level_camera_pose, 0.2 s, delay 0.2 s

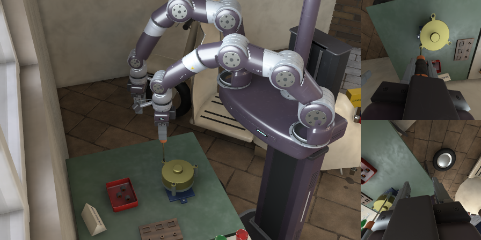R -160 1045 1368, 0 100 0, 12 0 99, 60. L -60 1001 1147, 0 100 1, -3 1 -100, 30. Base. Camera 1246, 0 63 77, 100 0 0
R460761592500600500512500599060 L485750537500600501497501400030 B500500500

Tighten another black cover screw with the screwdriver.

L485749537500600501552501414020
